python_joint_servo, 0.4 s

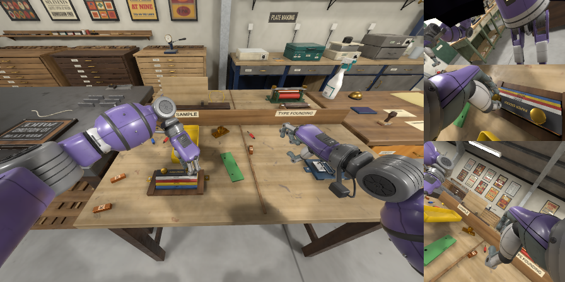R joints 14 48 10 132 51 -41 5, 479 -230 1054, 56 25 -79, 72 32 62, 28, tips 16 17 107, 16 76 108, 6 43 74, -10 40 66. L joints 89 31 -70 77 106 -92 -87, 467 86 946, 0 0 -100, 66 75 0, 15, tips 15 -31 125, 23 -62 125, 6 -62 125, -10 -43 56. Torso joints 469. Base. Head 0 42. Camera 152 0 1365, 74 0 -67, 0 -100 0
right.servo_j([0.237, 0.841, 0.167, 2.308, 0.886, -0.715, 0.096])
right.gripper.move(0.028)
right.move_thumb(0.016, 0.017, 0.107)
right.move_index(0.016, 0.076, 0.108)
right.move_middle(0.006, 0.043, 0.074)
right.move_ring(-0.010, 0.040, 0.066)
left.servo_j([1.546, 0.536, -1.226, 1.347, 1.854, -1.599, -1.523])
left.gripper.move(0.015)
left.move_thumb(0.015, -0.031, 0.125)
left.move_index(0.023, -0.062, 0.125)
left.move_middle(0.006, -0.062, 0.125)
left.move_ring(-0.010, -0.043, 0.056)
torso.move(0.469)
base.move(0.000, 0.000, 0.000)
head.move(-0.002, 0.732)

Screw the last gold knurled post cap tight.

right.servo_j([0.236, 0.843, 0.171, 2.310, 0.889, -0.714, 0.096])
right.move_index(0.016, 0.077, 0.108)
right.move_ring(-0.010, 0.040, 0.065)
left.servo_j([1.617, 0.411, -1.309, 1.200, 1.858, -1.801, -1.859])
left.gripper.move(0.000)
left.move_thumb(0.015, -0.048, 0.120)
left.move_index(0.022, -0.057, 0.123)
left.move_middle(0.006, -0.055, 0.122)
